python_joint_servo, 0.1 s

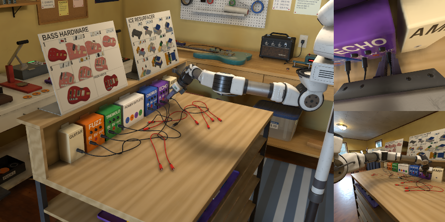R joints -25 96 101 75 114 58 -60, 979 -129 903, 62 -1 -79, -1 -100 0, 12. Torso joints 621. Base. Camera 113 1501 1600, 44 -81 -39, -87 -49 3
arm.servo_j([-0.432, 1.669, 1.760, 1.305, 1.995, 1.012, -1.052])
arm.gripper.move(0.012)
torso.move(0.621)
base.move(0.000, 0.000, 0.000)

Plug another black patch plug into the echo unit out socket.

arm.servo_j([-0.435, 1.672, 1.759, 1.312, 1.995, 1.014, -1.056])
arm.gripper.move(0.027)
